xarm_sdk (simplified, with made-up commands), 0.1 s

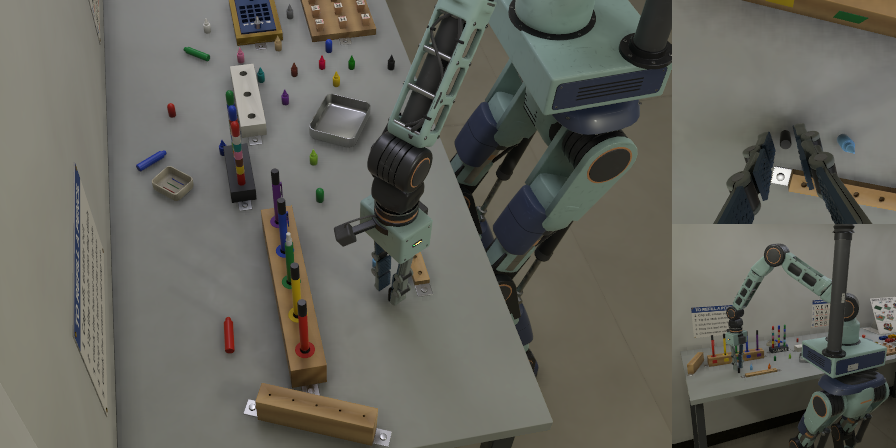R 415 354 823, -1 -1 -100, 42 -91 0, 25. Base. Camera 696 1126 1921, -16 -63 -76, -97 24 0
arm.set_servo_cartesian([414.7, 353.6, 822.7, 179.8, 0.5, 24.7])
arm.set_gripper_position(153)
base.move(0.0, 0.0, 0.0)

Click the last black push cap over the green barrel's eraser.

arm.set_servo_cartesian([414.8, 353.7, 813.2, 179.9, 0.4, 24.7])
base.move(0.0, -0.1, 0.0)
